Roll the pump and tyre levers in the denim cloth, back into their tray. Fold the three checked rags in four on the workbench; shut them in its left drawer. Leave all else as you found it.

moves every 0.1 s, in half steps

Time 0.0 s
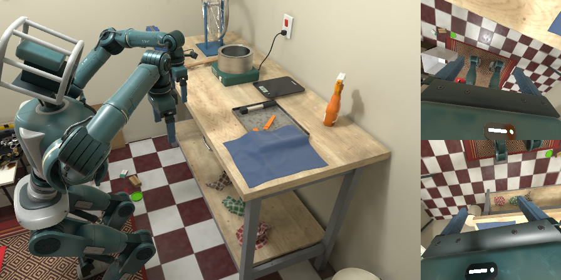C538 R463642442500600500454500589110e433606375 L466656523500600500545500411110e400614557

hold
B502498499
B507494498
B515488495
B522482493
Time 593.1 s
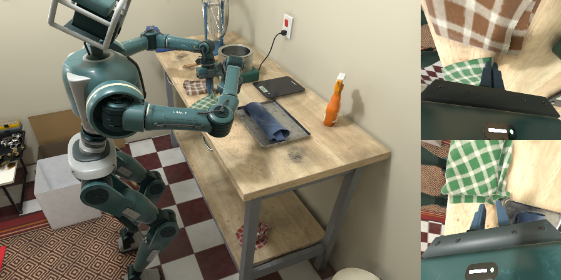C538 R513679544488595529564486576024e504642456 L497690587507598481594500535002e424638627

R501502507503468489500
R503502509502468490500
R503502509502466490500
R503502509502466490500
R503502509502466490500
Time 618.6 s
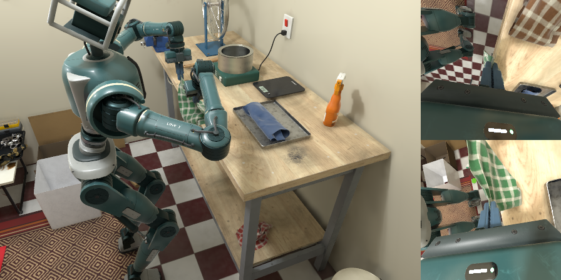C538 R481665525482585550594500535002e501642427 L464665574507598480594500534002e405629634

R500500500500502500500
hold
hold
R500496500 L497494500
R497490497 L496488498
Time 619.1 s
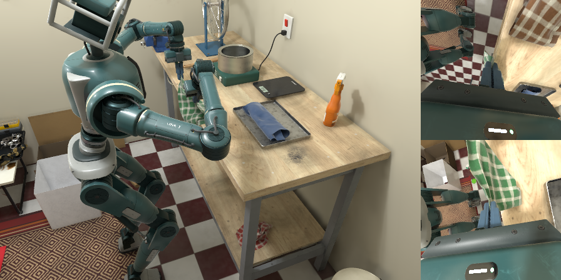C538 R481664525482585550594500534002e501642427 L463664574507598480594500534002e405628634

R493478496 L493478498
R490470496 L490470498
R489464494 L487466498
R489462494 L487462498
R487460493 L489460497
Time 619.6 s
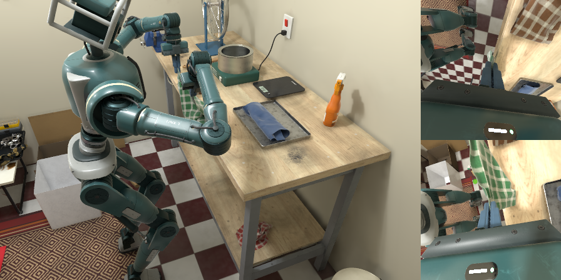C538 R479656524482585550594500534002e502637428 L461656574507598480594500534002e405626634

R487460493 L487460495
R489462494 L489464497
R490466496 L490468498
R493478496 L493478498
R496488496 L496486498
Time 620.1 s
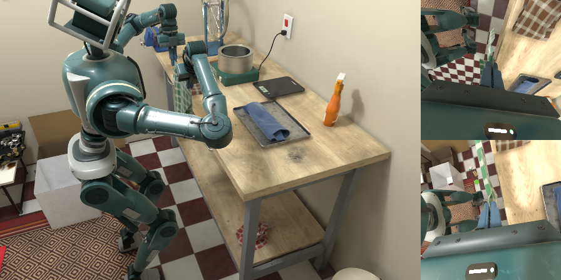C538 R476647522482585550594500534002e502632429 L458647573507598480594500534002e405622633

R499494499 L499492499
hold
hold
hold
hold
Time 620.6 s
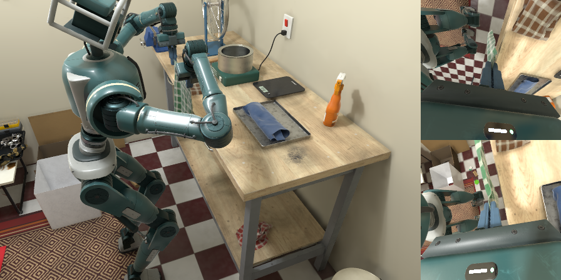C538 R476646522482585550594500534002e502632429 L458646573507598480594500534002e406622633

hold
hold
hold
hold
hold
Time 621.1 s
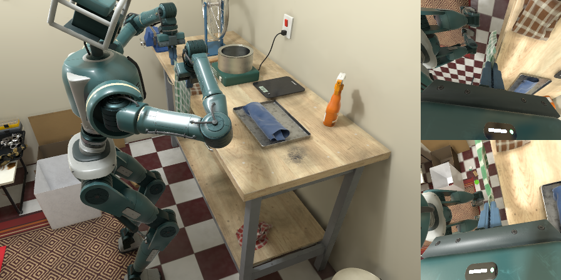C538 R476646522482585550594500534002e502632429 L458646573507598480594500534002e406622633

hold
hold
hold
hold
hold
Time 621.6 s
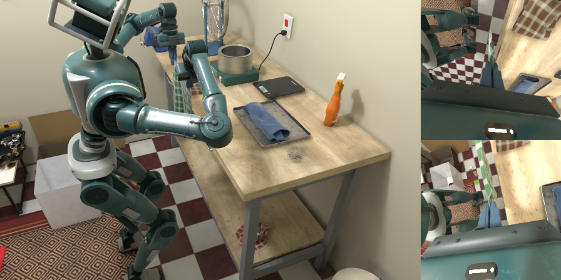C538 R476646522482585550594500534002e502632429 L458646573507598480594500534002e406622633

hold
hold
hold
hold
hold
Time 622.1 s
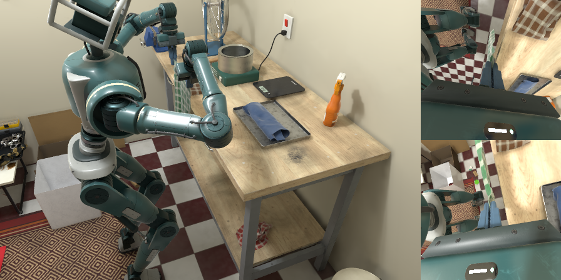C538 R476646522482585550594500534002e502632429 L458646573507598480594500534002e405622633

hold
hold
hold
hold
hold
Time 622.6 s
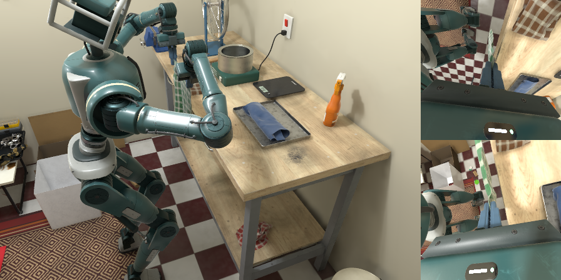C538 R476646522482585550594500534002e502632429 L458646573507598480594500534002e405622633

hold
hold
hold
hold
hold
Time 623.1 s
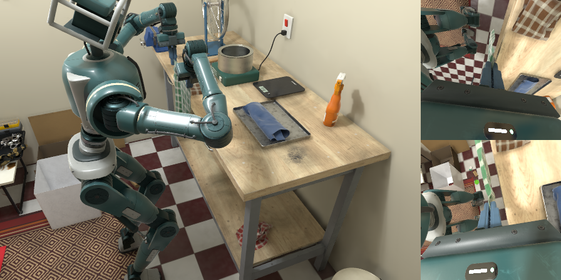C538 R476646522482585550594500534002e502632429 L458646573507598480594500534002e405622633

hold
hold
hold
hold
hold
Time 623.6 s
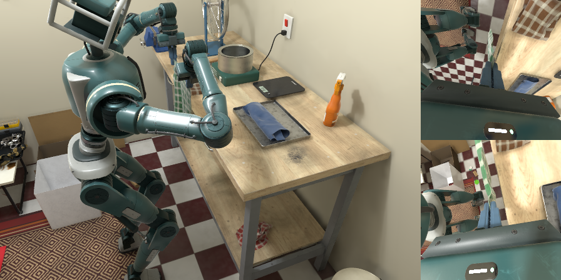C538 R476646522482585550594500534002e502632429 L458646573507598480594500534002e406622633

hold
hold
hold
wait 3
R504502502 L504502502
R510504502 L510506504e500498500
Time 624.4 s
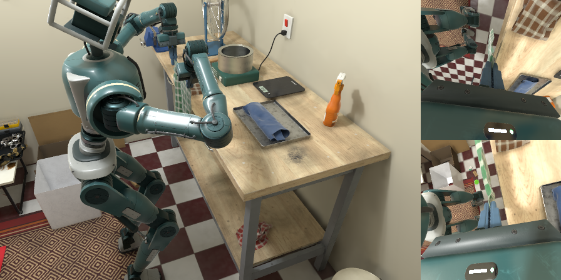C538 R476647522482585550594500534002e502632429 L458646573507598480594501534002e406622633

R520508503499500501500 L520510506499500501500e504496499
R530512508 L528512506e516504496
R535516508500500503500 L535514508500500503500e521506496
R538516508498500504500 L537516509500500503500
R538516508498500504500 L537516509500500503500
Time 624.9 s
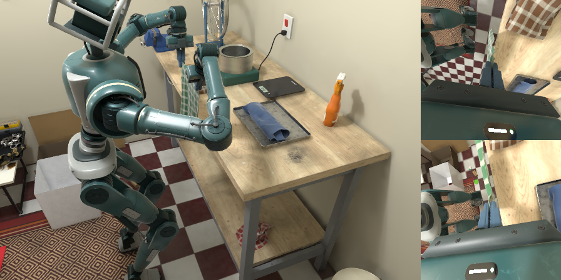C538 R484650524480585549594502534002e502635429 L466650575504598480594503534002e410622632

R538516511 L537516512497500503500
R538516511499500501500 L538516511497500503500
R538516511498500504500 L538516511
R538516511498500504500 L538516511500500503500
R537516509498500504500 L537516512498500504500
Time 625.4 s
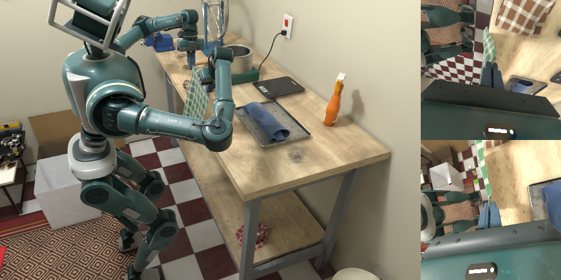C538 R496655527477585548594506535002e503638432 L477655578501598478594507534002e416625630

R537516512498502504500 L536516515498500504500
R537516512497502503500 L536516515500500503500
R537516512497500503500 L537516512500500503500
R538514514498500504500 L537516512498500504500
R538514514498500504500 L536516515498500504500
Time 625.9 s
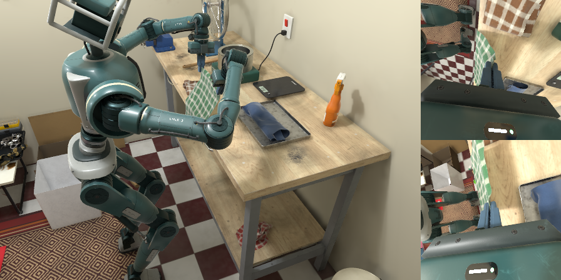C538 R506659531473584547593511534002e504639437 L488659581497597477594511534002e424626627

R537514512498500504500 L536514515498500504500
R537514512 L538512514
R538512514500500503500 L538512514500498503500
R535508513498500504500 L534510515500498503500
R529506511 L529508513499500501500
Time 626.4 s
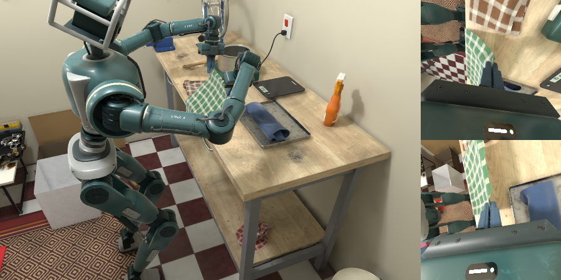C538 R516662535470584546593514535002e505640443 L498662585494597475593515534002e431627623

R527506510 L527506510
R528506509 L528506509501500501500
R528504509499502501500 L528504509500500503500
R528504509 L527504510
R527504510 L527504510
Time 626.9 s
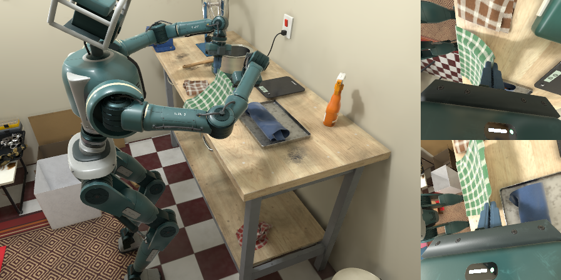C538 R524664538470584545593515534002e505639449 L505664588492596475593516534002e437627618

R527504510499500501500 L527504510
R528504509 L528502512
R528504509 L528504512500500503500
R525502509500500500500 L525504509
R523502506 L524504508
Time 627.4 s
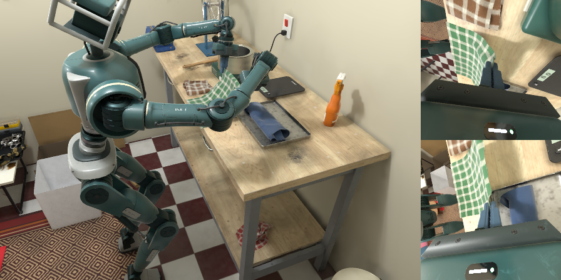C538 R531665540469584545593516534002e505637456 L513665591491596475592518534002e443627612

R515502505499500501500 L517502506
R510502504 L510500504500500500500
hold
R503500500
hold
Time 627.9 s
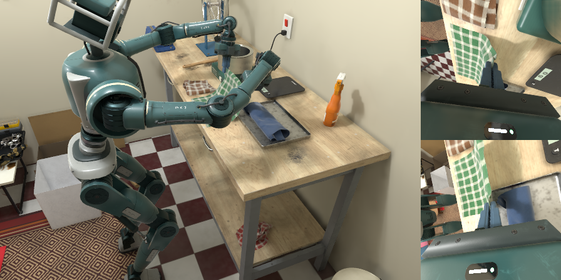C538 R533665541468584544593517534002e505636459 L515665591491596475593517534002e446626610

L500500500
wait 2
R499502499501500499500 L499502499
R497506497502500496500 L496506498502500496500
R494510497502500493500 L494512500503500492500
R492514497503500492500 L490514498503500492500
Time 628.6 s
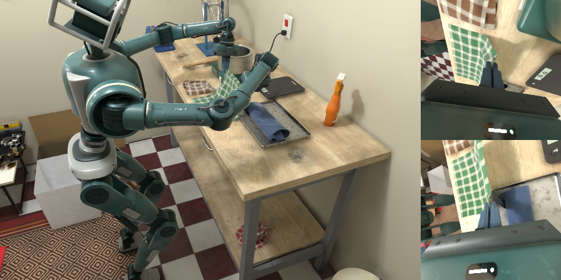C538 R532666541471584545593514534002e505637457 L514666591494597476593514534002e443627612

R489516494506500489500 L487516495503500489500
R485514493505500487500 L483514494505500487500
R479508492505500485500 L479508492506500483500
R478506491506500480500 L476504492507500482500e455498534
R476502490507500482500 L475500491506500483500
